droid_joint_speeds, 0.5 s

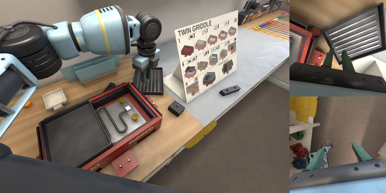R joints 138 106 -93 134 97 -105 -136, 282 -462 113, 1 0 -100, -26 -97 0, 80. L joints 124 16 -94 72 95 -90 -64, 591 77 81, -1 1 -100, 86 -51 -1, 24. Torso joints 382. Base. Head 10 50. Camera 199 13 429, 63 11 -77, 17 -98 0

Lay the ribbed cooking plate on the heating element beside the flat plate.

[0.00, 0.00, 0.00, 0.00, 0.00, 0.00, 0.00, 0.27, -0.05, 0.02, 0.01, -0.25, -0.04, 0.00, -0.97, 0.78, 0.000, 0.000, 0.000, 0.000, 0.00, 0.00]
